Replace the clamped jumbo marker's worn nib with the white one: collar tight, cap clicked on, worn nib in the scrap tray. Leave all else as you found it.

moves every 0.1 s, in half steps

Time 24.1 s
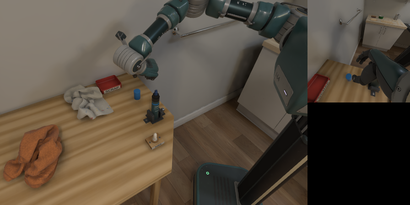C545 R492618419474586545587501549046t515516624i524577625m507577625r490541565l479539559e537549433

R516472470483588493500e491500463
R516474470482588497500e494498478
R518476468482586500500e499504501
R519480470481586503500e507506529
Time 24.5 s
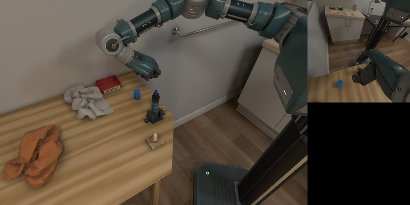C545 R496613412504592539599501488046t515516624i524577625m507577625r490541565l479539559e536549429

R520486471481586506500e512506553
R522490473481588509500e525498577
R523492474484588512500
R524494473485588513500
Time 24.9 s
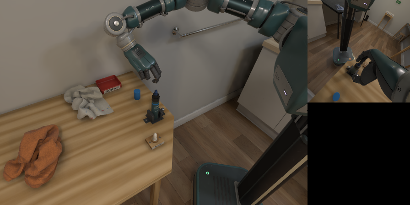C545 R500611406518597518568501426046t515516624i524577625m507577625r490541565l479539559e541547444

R523496472488588516500e559496606
R524500473490588516500
R524504473493586519500
R523508474496586520500
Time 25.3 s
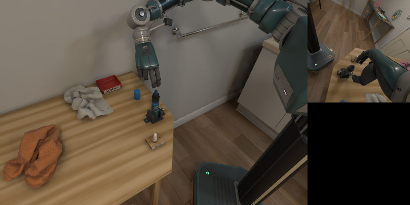C545 R504611401514599504519501402046t515516624i524577625m507577625r490541565l479539559e555545464

R520512477499584520500
R517518483502580520500
R514518485502564517500
R509514489501540510500
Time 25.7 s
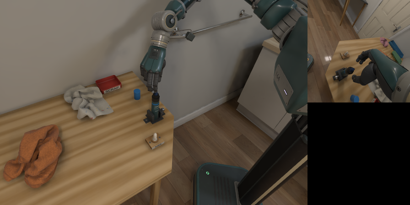C545 R506615397501600500461501408046t515516624i524577625m507577625r490541565l479539559e566536472

R506512495500520506500
hold
hold
hold
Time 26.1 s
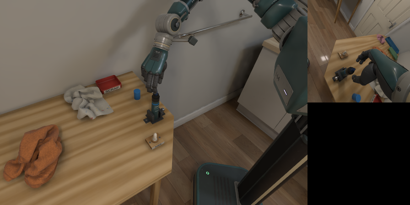C545 R506616397500600500456500410046t515516624i524577625m507577625r490541565l479539559e567533471

hold
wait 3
R501510499
R503522497
R503536497
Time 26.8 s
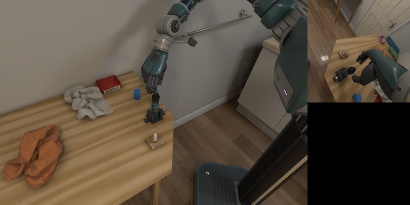C545 R506618397500600500456500410046t515516624i524577625m507577625r490541566l479539559e566534471

R503544497
R501546499
R501542499t500503500i500498500m500498500
R501532499t500505500i500495500m500495500
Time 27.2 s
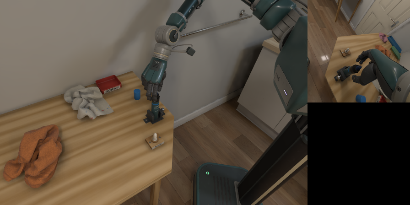C545 R506627397500600500456500410045t515516624i524577625m507577625r490541566l479539559e563538470

R503520497
R503508497i499499500m499499500
Rt501514497i499494499m499494498r500500499l500500499
Rt500501500i499500500m500499500r500500501l500500501
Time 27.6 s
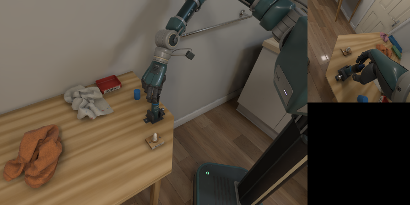C545 R507630397500600500456500410034t515523624i523573625m506572625r490541565l479539559e562539470

Rt501509498i500495499m500495499r500500499l500500499
Rt502518495i499490498m500490497r500500497l500500498
Rt504532488i499482495m499483494r500500497l501500497
Rt502526491i499487497m499487495r500500497
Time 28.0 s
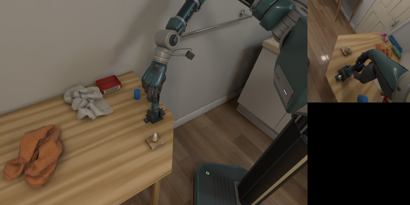C545 R507630397500600500456500410024t516529623i523568624m506568624r490541563l479539557e562539470

Rt503527490i498486496m500486495r500500497l501501498
Rt503528489m500485495l501501498
Rt503530489i498485496m500484495r500500497l500500498
Rt503530488i498484496r500501497l500500498
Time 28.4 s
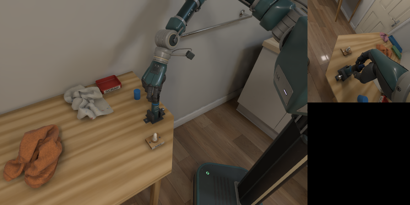C545 R507630397500600500456500410023t515529623i523567624m506567624r490541561l479540555e562539470

Rt503531488m499484494l500500498
R502500496501482499500t504532486i498484495m499483493r500501497l500501498
R500500497501448499500t504533486i498483495l500501498
R499500499500418500500r500501498
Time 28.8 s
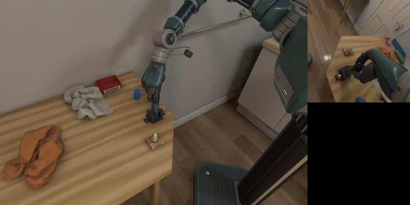C545 R506630397500600501465501406023t516528623i523567625m505566625r490541557l479540552e562545471

R501500499500396500500
R503500497500386500500t496532486i498481494m501486494r499501499l500501499e445546450
R504500496500382500500t492531486i498481493
R504500496501382499500
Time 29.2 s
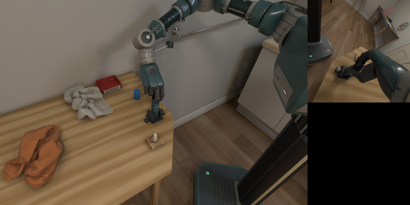C545 R506630397500600500546500411022t522530623i524567625m504565625r490542556l478542551e552556463

R503500497503382500500
R502500496503382500500
R502500496501382501500i497484495m501484493r500501500
R503500495503384500500e463490418
